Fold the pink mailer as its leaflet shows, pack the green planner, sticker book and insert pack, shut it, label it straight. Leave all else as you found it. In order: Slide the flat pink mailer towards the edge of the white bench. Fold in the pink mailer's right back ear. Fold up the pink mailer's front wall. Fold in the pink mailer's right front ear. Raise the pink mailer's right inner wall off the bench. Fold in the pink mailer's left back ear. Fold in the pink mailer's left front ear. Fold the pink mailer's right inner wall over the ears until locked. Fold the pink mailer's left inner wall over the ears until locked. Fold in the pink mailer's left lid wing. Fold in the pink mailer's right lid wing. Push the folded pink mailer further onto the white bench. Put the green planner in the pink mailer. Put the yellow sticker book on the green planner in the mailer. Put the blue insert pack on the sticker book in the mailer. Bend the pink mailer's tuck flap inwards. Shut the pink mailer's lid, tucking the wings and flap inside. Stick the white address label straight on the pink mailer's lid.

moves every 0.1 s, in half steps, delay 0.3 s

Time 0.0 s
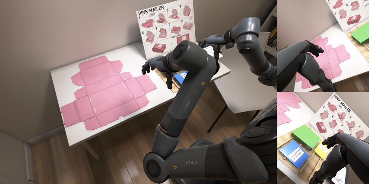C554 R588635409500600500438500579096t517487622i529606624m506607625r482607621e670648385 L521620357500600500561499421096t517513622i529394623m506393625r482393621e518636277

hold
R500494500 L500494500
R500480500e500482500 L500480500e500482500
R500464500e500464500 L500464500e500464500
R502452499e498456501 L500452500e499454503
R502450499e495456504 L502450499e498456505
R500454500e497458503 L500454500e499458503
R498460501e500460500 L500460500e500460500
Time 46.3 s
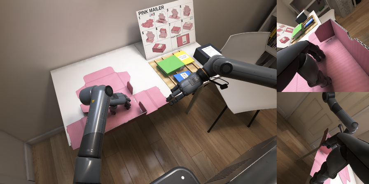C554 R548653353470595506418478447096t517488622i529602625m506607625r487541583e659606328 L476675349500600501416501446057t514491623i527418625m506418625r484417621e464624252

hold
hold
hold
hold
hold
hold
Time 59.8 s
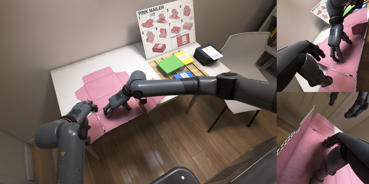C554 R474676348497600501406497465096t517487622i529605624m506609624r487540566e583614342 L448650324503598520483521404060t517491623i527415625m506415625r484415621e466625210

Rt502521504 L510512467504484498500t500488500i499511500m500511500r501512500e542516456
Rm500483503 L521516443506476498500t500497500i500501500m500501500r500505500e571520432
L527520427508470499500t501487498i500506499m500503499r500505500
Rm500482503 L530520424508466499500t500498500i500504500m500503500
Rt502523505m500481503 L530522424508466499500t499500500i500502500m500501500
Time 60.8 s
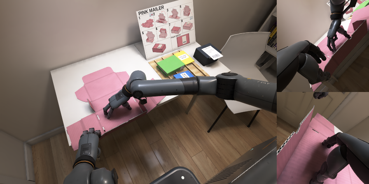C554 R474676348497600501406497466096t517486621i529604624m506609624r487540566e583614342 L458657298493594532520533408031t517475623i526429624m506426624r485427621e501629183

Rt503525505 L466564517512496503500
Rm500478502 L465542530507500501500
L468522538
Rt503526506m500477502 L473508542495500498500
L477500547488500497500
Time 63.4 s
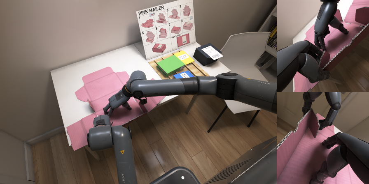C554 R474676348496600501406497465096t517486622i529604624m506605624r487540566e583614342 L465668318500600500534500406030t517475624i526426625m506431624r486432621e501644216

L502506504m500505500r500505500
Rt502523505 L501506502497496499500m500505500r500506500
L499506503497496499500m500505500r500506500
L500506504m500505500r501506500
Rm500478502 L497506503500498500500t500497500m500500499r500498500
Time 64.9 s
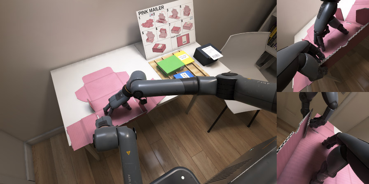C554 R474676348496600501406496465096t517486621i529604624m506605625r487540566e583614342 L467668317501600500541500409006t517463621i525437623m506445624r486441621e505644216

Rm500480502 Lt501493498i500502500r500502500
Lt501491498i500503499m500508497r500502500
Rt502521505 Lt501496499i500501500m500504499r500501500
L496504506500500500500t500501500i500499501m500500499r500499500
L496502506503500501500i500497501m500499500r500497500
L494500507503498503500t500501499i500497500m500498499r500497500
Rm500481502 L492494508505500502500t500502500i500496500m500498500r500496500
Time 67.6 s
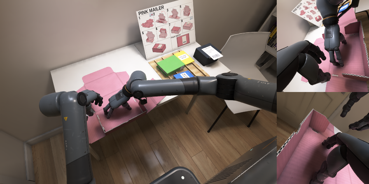C554 R474676348496600501406496465096t516486621i529604624m506605625r487540566e583614342 L450650337502600502457503410038t517480623i526426624m506426624r485426621e467630239

L471518539496534500500
L473518538496536500500
L472518536495536498500
L473516534495532498500
Rm500484502 L477514527497524499500
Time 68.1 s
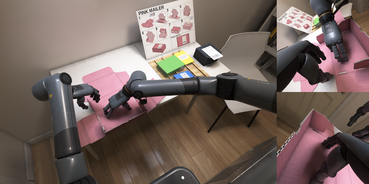C554 R474676348496600501406496465096t517486621i529604624m506605625r487540566e583614342 L443653346503600498430501429038t517480623i526426624m506426624r485426621e461619256

L484512518497514499500
hold
L493508505
L495508504500500500500
hold
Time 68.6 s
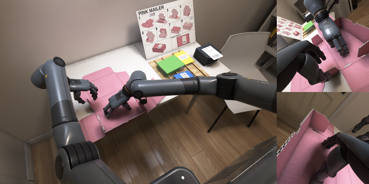C554 R474676348496600501406496465096t517486621i529604624m506605625r487540566e583614342 L438656352504600494414500449038t517480623i526426624m506426624r485426621e460605274

hold
L493506505
L493508505t500498500i500502500m500502500r500503500
L492516508t500496500i500504500m500505500r500505500
L492526508
Rm500485502 L489534509t500496500i500504500m500505500r500505500
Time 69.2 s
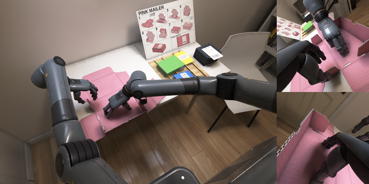C554 R474676348496600501406496465096t517486621i529604624m506605625r487540566e583614342 L438656353504600494414500450038t517480623i526426624m506426624r485426621e460605274

L488542512t500497500i500503500m500505500r500505500
L490540511t500497500i500503500m500505500r500505500
L491530508t500497500i500503500m500505500r500505500
L492518508t500496500i500503500m500505500r500505500
Lt500496500i500503500m500505500r500505500
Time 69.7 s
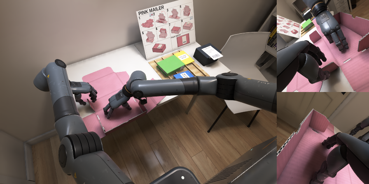C554 R474676348496600501406496465096t517486621i529604624m506605625r487540566e583614342 L437663354504600494414500450026t517475623i526431624m506434624r486434621e462602279

Lt500496500i500503500m500505500r500505500
Lt500496500i500503500m500505500r500505500
Lt500496500i500503500m500505500r500505500
Lt500496500i500503500m500505500r500505500
Lt500496500i500503500m500505500r500505500
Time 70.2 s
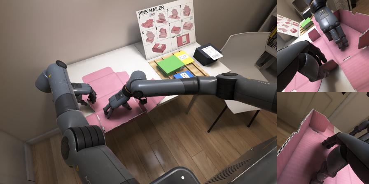C554 R474676348496600501406496465096t517486621i529604624m506605625r487540566e583614342 L436665354504600494414500450015t517470623i525436624m506441625r486441621e464599282

Lt500496500i500504500m500504500
Lt500496500i500504500
Lt500501500i500504500m500500499
Rm500485502 Li500504500m500500499
Li500504500
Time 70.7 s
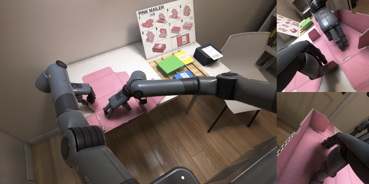C554 R474676348496600501406496465096t517486621i529604624m506605625r487540566e583614342 L436665354504600494414500450005t517465624i525441624m506447625r487448621e464599282

Li500504500
L495506504500500500500t500498500i500502500
Rm500486502 L498506501503500501500t501486496i500505498m500503499
L501502497506500504500t503475491i499511495m500507497
L507498491511500506500t504469485i499515492m500510495r500503500
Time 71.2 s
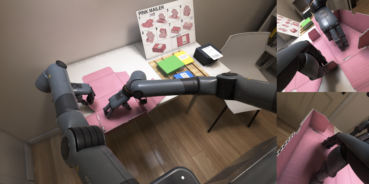C554 R474676348496600501406496465096t517486622i529604624m506605625r487540566e583614342 L436665354504600494414500450003t517466624i524446624m506447624r487449621e464599282

L511496484514500507500t504471486r500506497
L511496480515498509500i499516492m500511494
L510498478515498509500r500506497
L510502478514500507500i499515493r500505498
L509506476514500507500t505471486m500510495r500504498
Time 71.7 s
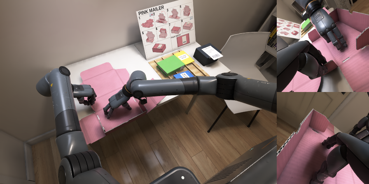C554 R474676348496600501406497465096t517486622i529604624m506605624r487540566e583614342 L438663352497600504414500450000t516462623i524448624m506448624r487449621e461612268

L510512474514500507500
L510516474514500507500
L511522476512498508500
Rt503521505 L509526476512498508500
L509532476514500507500t508471486r500504499
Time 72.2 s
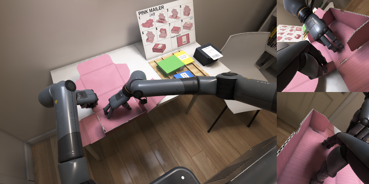C554 R474676347496600501406497465096t516486622i529604624m506605624r487540566e583614342 L442662346488597521413500450000t515462623i524449623m506448624r487449620e462623251

L507536477514500507500
L507540477514498507500
L506544480512498508500t506470486m500509496
L507546482509500507500e533524461
L504546483508500503500
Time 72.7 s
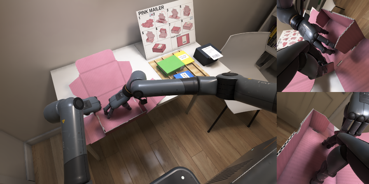C554 R475676347496600501406497465096t516487622i529604624m506606624r487540566e583614342 L445664341478590537414500450000t514462623i524449623m506449623r487448621e466630237

L500542489504498500500
Rm500484502 L498538494
hold
Rt504520505
hold
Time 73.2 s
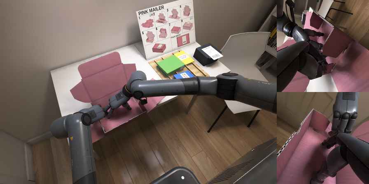C554 R475676347496600501406497465096t516487622i529604624m506606624r487540566e583614342 L448667336472583548414500450000t513462623i524449623m506448624r487448621e473635226

hold
Rt504520505 L493530503
L494532501
L496534502
Rm500483502 L494532502
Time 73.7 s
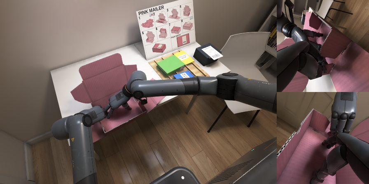C554 R475676347496600501406497465096t516487622i529604624m506606624r487540566e583614342 L448668336472584547414500450000t513462623i524449623m506448624r487448621e474635225

hold
hold
hold
R509522505t501514503i499493501m500490501
R511494504t501516502i499487501m500487500
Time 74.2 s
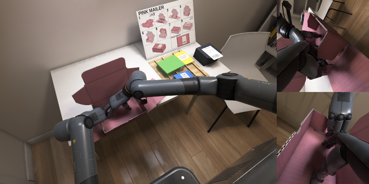C554 R475676347496600501406497465096t516488622i529604624m506606624r487540566e583614342 L449670335472584547414500450000t513462623i524449623m506448624r487448621e475635224

R508454503496502500500t501512501i499488500m500488500
R507414506t500510499i499491499m500490499
R521398508499502503500t500508500i499491500m500489500
R534404509502500504500i500497500m500495500e545470533
R549414518502500504500t501520499i499490500m500490499r500500498
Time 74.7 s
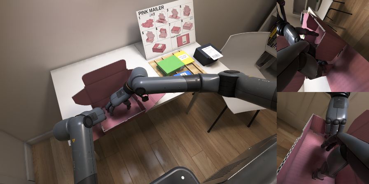C554 R477669348497600499406497466072t517503624i528591625m506593625r487540566e586613344 L448671335473584547414500450000t513462623i524449624m506448624r487448621e475636224

R561422524502500504500t500502500i500498500m500498500r500500501
R573438527503500503500t500508499i500494500m500493499r500500499
R579452531503498503500t499492500i500502500m500502501r500500501
R588474536503498503500
R593490543503498503500
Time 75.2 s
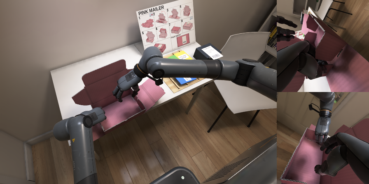C554 R489645352493600501406494467048t517516624i527581625m506581624r487540566e600606351 L448671335473584547414500449000t513462623i524449624m506448624r487448621e475636224

R595498544503498503500
R595498542503498503500
R578500534503498503500e574478485
R557502525503498501500
R529502516502500499500
